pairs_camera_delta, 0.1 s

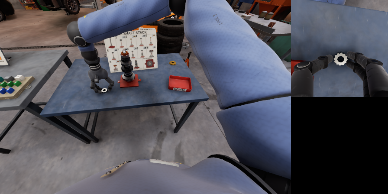R -293 -54 694, -4 64 77, -99 10 -13, 40, tips 0 -32 175, 15 31 178, -15 32 177. Base. Camera 524, 0 -63 -77

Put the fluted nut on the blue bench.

position x=+1 y=-8 z=-10 rotation rx=-0.1 ry=-0.1 rz=+0.1 grip=+10 thumb thumb_x=+0 thumb_y=-8 thumb_z=+2 index index_x=+0 index_y=+3 index_z=+0 middle middle_x=+0 middle_y=+2 middle_z=+1 | base forward=+0 left=+0 turn_left=+0.0
